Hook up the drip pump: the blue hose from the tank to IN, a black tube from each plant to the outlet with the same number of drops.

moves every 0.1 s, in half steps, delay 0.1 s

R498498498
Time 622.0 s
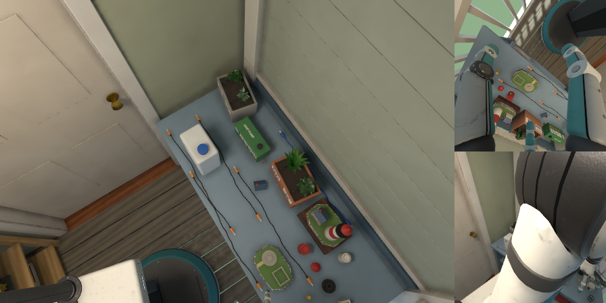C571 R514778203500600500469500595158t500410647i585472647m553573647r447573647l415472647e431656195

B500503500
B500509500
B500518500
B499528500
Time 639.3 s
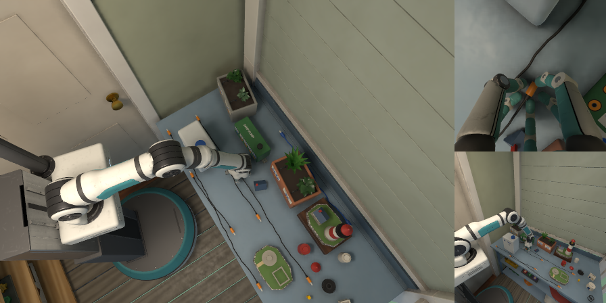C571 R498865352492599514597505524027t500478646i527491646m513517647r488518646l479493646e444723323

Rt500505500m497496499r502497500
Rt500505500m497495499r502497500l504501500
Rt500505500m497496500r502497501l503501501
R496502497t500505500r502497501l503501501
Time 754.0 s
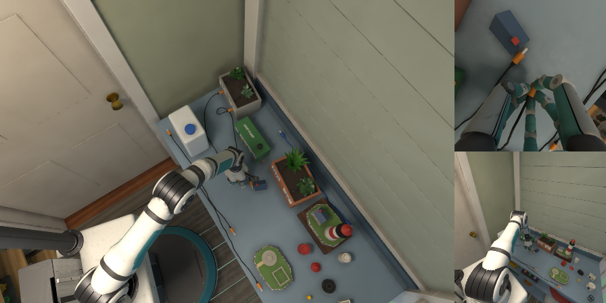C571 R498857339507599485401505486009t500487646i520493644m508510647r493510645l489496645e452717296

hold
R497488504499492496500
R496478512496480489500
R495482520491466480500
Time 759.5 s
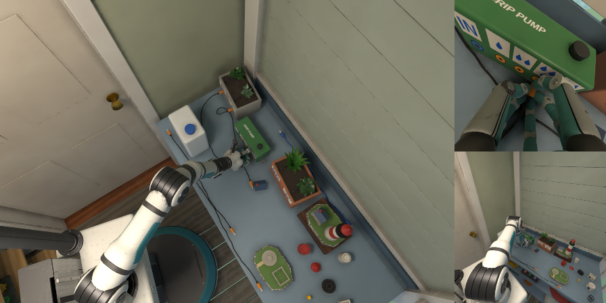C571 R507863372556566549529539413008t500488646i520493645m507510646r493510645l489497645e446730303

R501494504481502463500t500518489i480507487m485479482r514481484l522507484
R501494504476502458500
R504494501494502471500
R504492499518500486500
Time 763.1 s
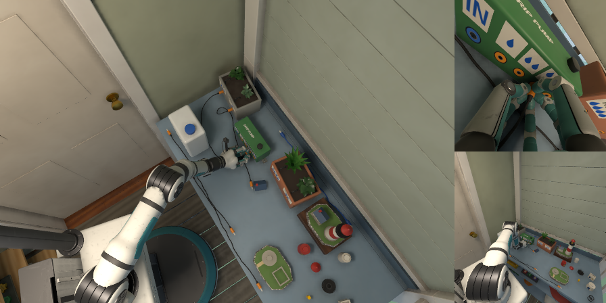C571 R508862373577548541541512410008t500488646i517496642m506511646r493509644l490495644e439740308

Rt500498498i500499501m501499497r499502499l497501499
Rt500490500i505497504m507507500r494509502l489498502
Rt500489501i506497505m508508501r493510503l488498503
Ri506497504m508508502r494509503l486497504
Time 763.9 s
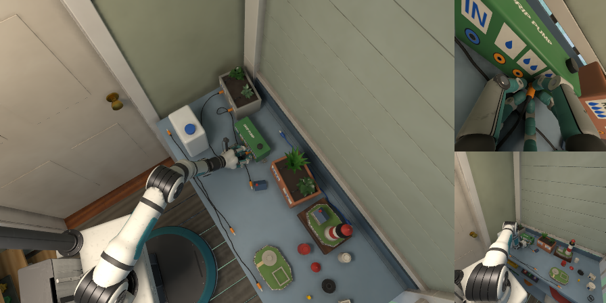C571 R509862373577548541541512410031t500477647i519493646m514520647r487519646l485495644e439740308

R483496489t500499500i507498502m500501500r499501500l480496505
R474490486i506498502m501501500l480496505
R464486481i502500500r499501500l481497504
R461480476t500498500i500500499m501501500r499501500l483498503
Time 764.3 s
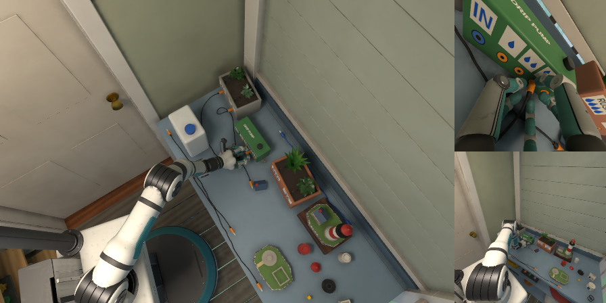C571 R505860372577548541541512410032t500476647i525492648m514520647r486519646l475491647e438737308

R461478476r499501500
R476484484l493500501
Rl499501501
R498498498l510502499
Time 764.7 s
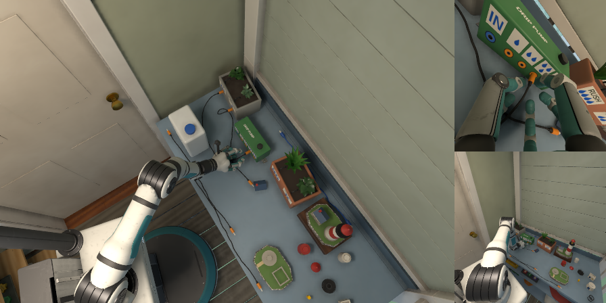C571 R499857368577548541541512410035t500474647i525492647m515520647r485520647l462490649e435731309

Rl512502498
Rl511502498
Rl507501498
hold
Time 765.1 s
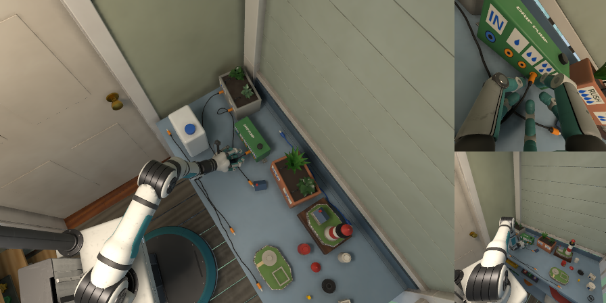C571 R499857368577548541541512410035t500474647i525492647m515520647r485521647l474492647e435731309

hold
R495472495502502502500t500501500i499500500m500499500
R493448493505508505500t500504500i496501500m497497500r502497500l504501500
R495438493515526510500t500505500i495502500m497496500r503496500l505502500
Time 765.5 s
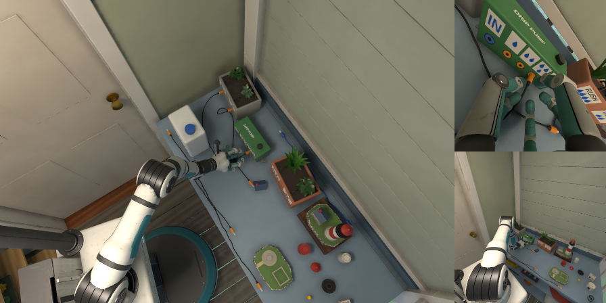C571 R498851368577549540539514409033t500475647i524492647m515520647r485520647l476492647e435726309

R499442492521542519500t500505500m497496500
R503442492527550522500t500502500m499498500
R510444489531552523500t500504498i495502497m497495497r503496497l505502497
R520454485531552523500t500502500i499500500m499499500r501499500l501500500
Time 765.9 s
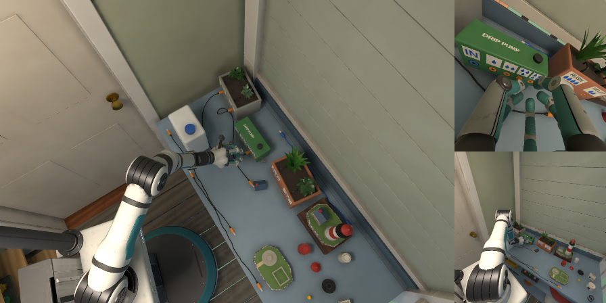C571 R499840366580555523502536407024t500480646i519494646m512516646r488516646l481494646e431715308

R529466478531554523500t500502499i498500499m498498499r501498499l502501499
R532476472531554523500t500504498i494502497m496495497r504495497l506502497
R535484471531552523500t500509495i487504493m492489493r508490493l513504493
R537488469531552523500t500498501i502499501m501502501r499502501l498499501
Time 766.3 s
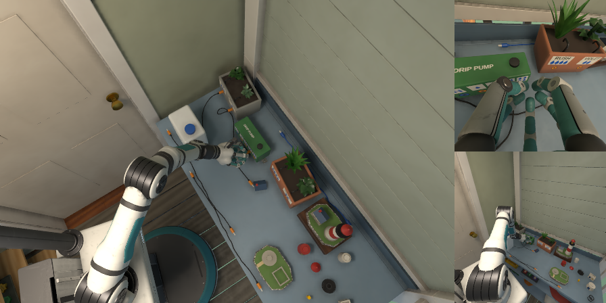C571 R506835360575565506459553426011t500485644i513496643m507510643r492511643l487496643e434709304

R535492469533552521500t500499501i501500501m500500501r500501501l499500501
R535496471533552521500
R537500471531552521500t500504498i495502498m497495497r503496498l505502498
R535506471531552521500t500498501i503499502m503504502r498502502l497499502
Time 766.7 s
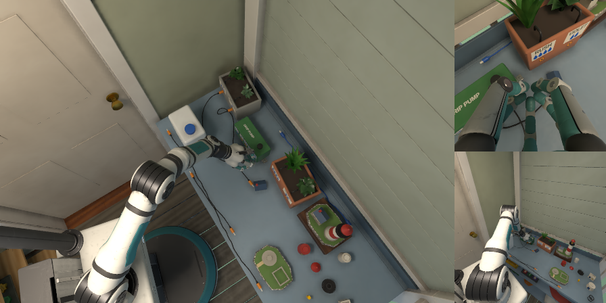C571 R513834354566575496431558458014t500484645i515495644m508511644r491512644l486496644e439708301

R533512470533554521500t500497502
R530518474534554519500r497504503l495498503
R526526475532552519500
R519534481533552521500
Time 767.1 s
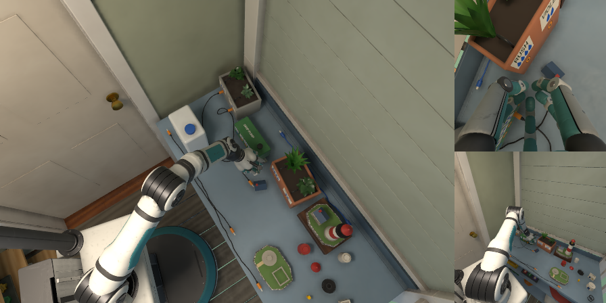C571 R521840348549587493414549510020t500482647i517494646m511515646r489515646l483495646e448711296

R514538486533552521500
R510540489531550521500
R505542491530548518500
R505538493526544516500
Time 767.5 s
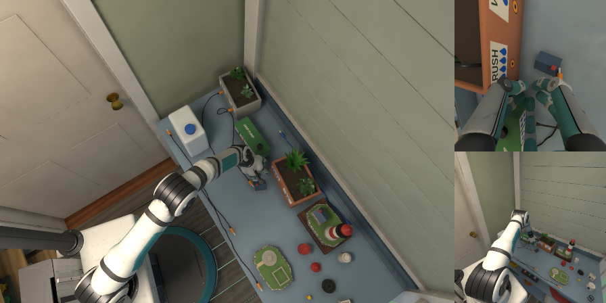C571 R523849346533594499420529552021t500482647i518494646m511515646r489515647l483494646e455717293

R503532494522538513500
R501528494515526510500
R501524494509514507500
R499516496
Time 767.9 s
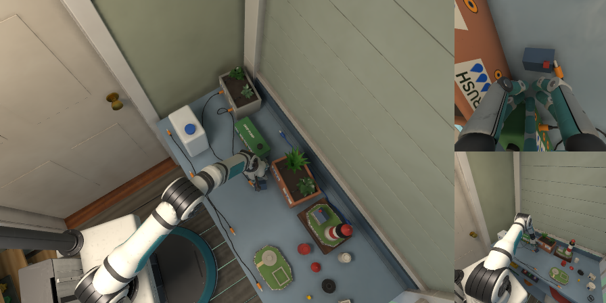C571 R523856346526597504431515571021t500482647i518494646m511515646r489515647l483494646e458722292

R500502498502502500500
R498498498
hold
R498500498
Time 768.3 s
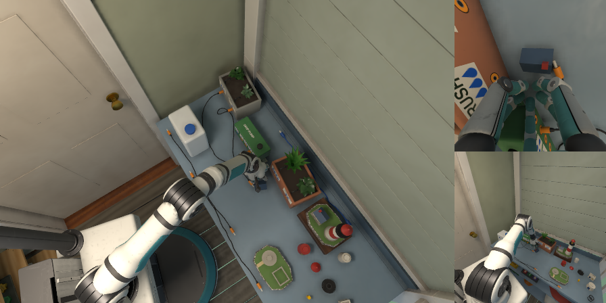C571 R523857346525597504432515572021t500482647i518494646m511515646r489515647l483494646e458723292

R498512500
R498526502
R498530500
R498524500
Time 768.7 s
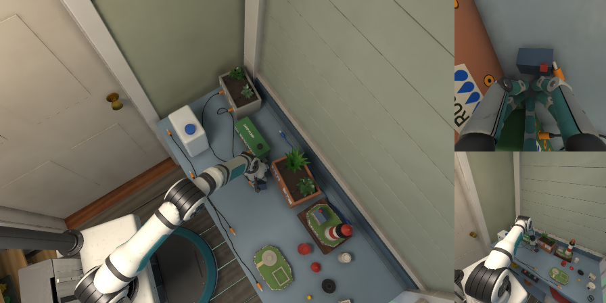C571 R523861346525597504432515572021t500482647i518494646m511515646r489515647l483494646e459726292

R499516496
R499510494
R500504488
R500498484
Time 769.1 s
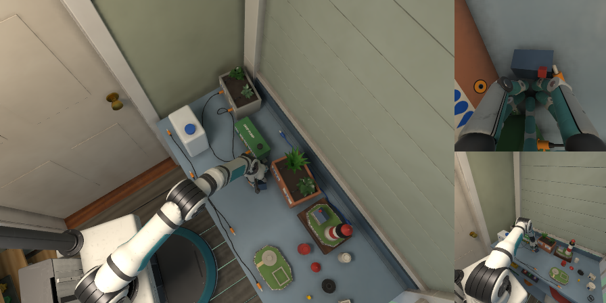C571 R523865346525597504432515572021t500482647i517494646m511515646r489515647l483494646e459729293

R503498476
R504498472
R502498470
R502496470
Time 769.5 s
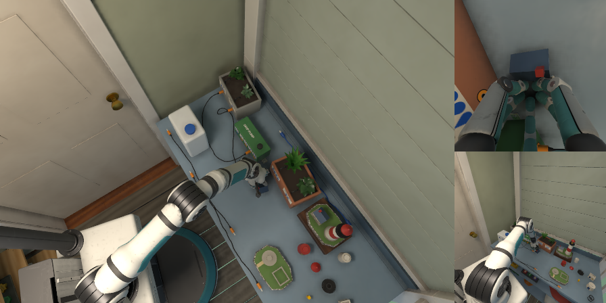C571 R524865341525597504432515572021t500482647i517494646m511515646r489515647l483494646e460728291

R504498472
R503496478
R499492490
R498484502
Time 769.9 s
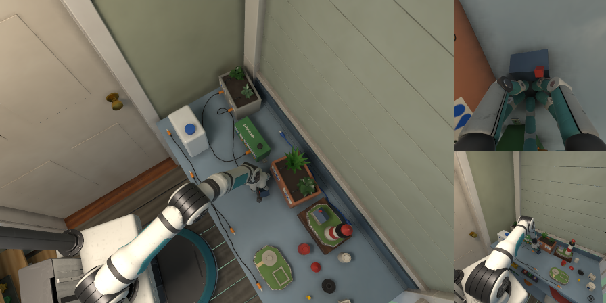C571 R525864336525597504432515572021t500482647i517494646m511515646r489515647l483494646e462725289

R495472505
R497464506
R498474502
hold
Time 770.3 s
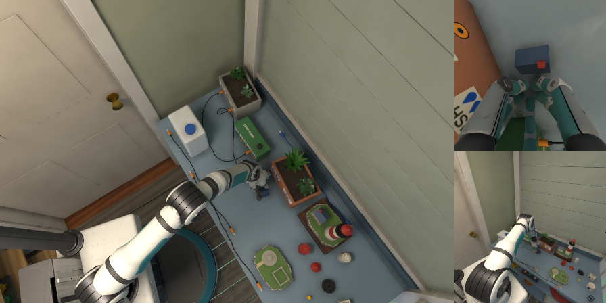C571 R525859338526597504432515572021t500482647i518494646m511515646r489515647l483494646e461721289

hold
hold
R496480497498494500500t500498500i502499500m501501500r499501500l498499500
R492464499494486501500t500495500i505498500m503504500r497504500l495498500
R486462498488470502500t500493500i507498500m504505500r496506500l493498500
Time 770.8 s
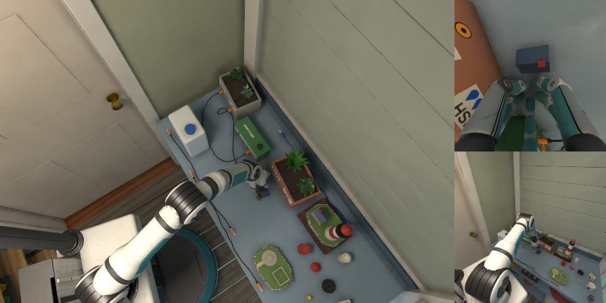C571 R524856338525597504430516569022t500481647i518494646m511516646r489515647l482494646e460717289

R482472497483454504500
R478478499479446507500
R474480500478444509500
R470482500478442511500
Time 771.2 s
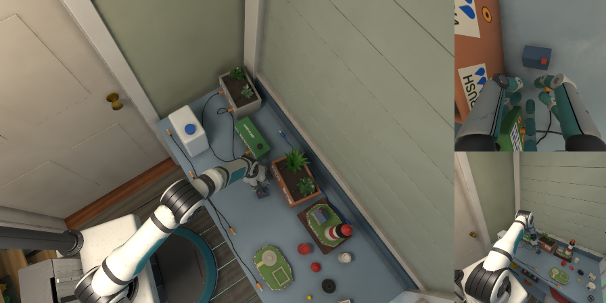C571 R520851338521598498410520538034t500475647i524492646m515520646r485521647l476492647e458714290

R470484498480442511500
R472486498482444512500
R472488498484448514500
R474494498486454512500
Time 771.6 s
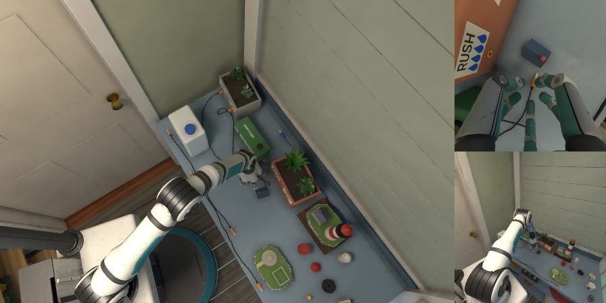C571 R513848338514599492401514494035t500475647i525492646m515520646r485521647l475492647e456713291

R478502499488460510500
R484516500493476507500
R490524499497490504500
R494518497
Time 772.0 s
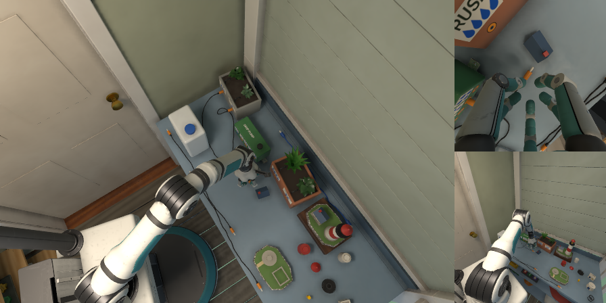C571 R509850338510599487405506470035t500474647i525492646m515520646r485521647l475492647e455716293

R498504498500500502500
hold
R501498496500500500500
R501502496
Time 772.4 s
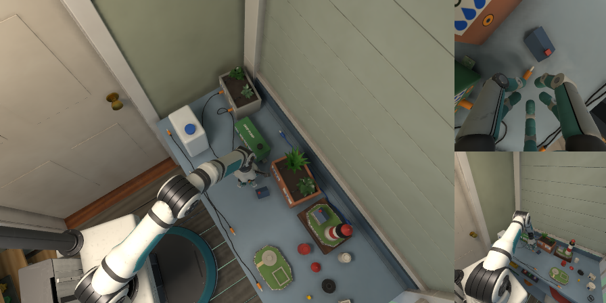C571 R509852338509599487405505469035t500474647i525492646m515520646r485521647l475492647e456717293

R510520497500502498500
R520540499500504498500
R516546500
R506540499
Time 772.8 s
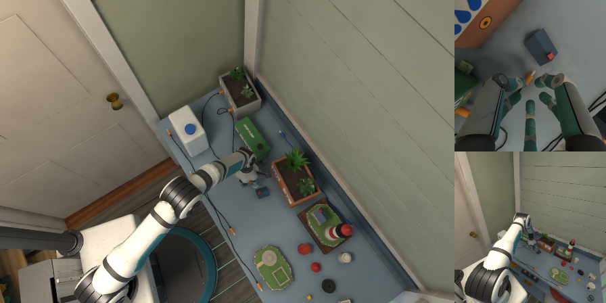C571 R512858338509599487405505471035t500474647i525492646m515520646r485521647l475492647e458725293

R498528498
R498516498
R498508498
R498506498
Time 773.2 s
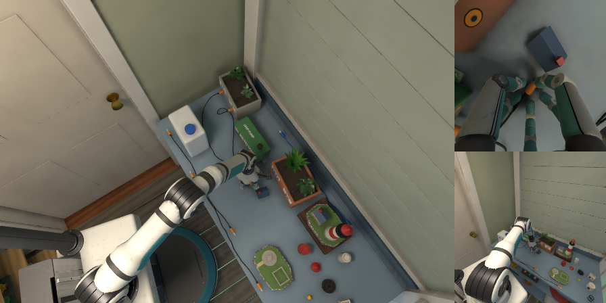C571 R512864338510599487405505471035t500474647i525492646m515520646r485521647l475492647e458729294

R498504498
R498504498
Ri499500501
R498504498
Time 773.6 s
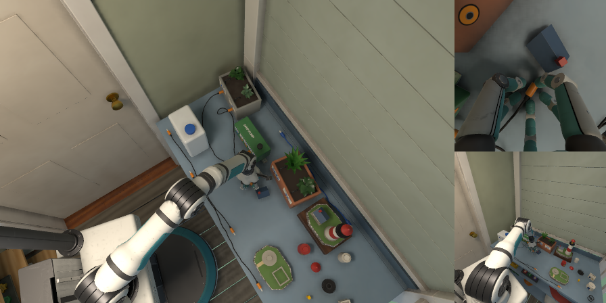C571 R512865338510599487405506471034t500474647i525492646m515520646r486521646l476492646e458730294

hold
Rr499500501
Rr498500501l499499501
hold
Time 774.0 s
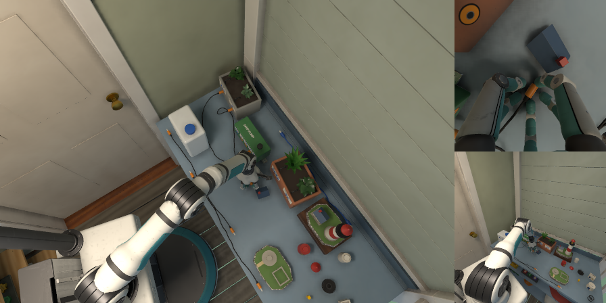C571 R513865338510599487405506471034t500474647i525492647m515520646r486521646l476493646e458731294

Ri499500499r497500501
hold
Rt500502500i497501499m499499500r498499501l500500501
Rt500505500i495502500m497496500r501496501l504501501
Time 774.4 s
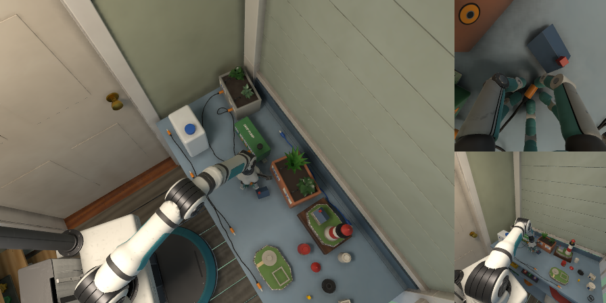C571 R512865338510599487405506471034t500474647i524492647m515520646r486521646l477493646e458731294

Rt500505500
Rt500505500i495501500m497496500r502496500l504501500
Rt500505500i495501500m497496500r503496500l505502500
Rt500505500i495501500m497496500r503496500l505502500
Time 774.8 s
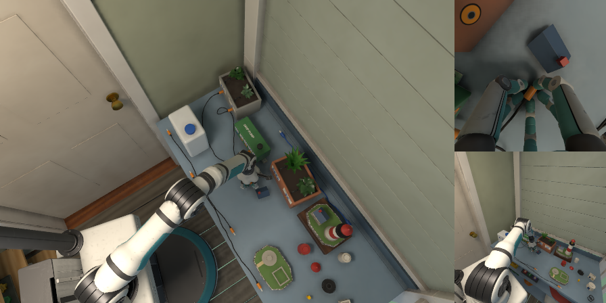C571 R513865339510599487405506471025t500480647i520494647m512517647r488517647l480494647e458730294

Rt500505500i495502500m497496500r500500499l501500500
Rt500505500i494502499m497496500r499500499l500500499
Rt500505500i493502499m497496500
Rt500505500i493502499m497496500
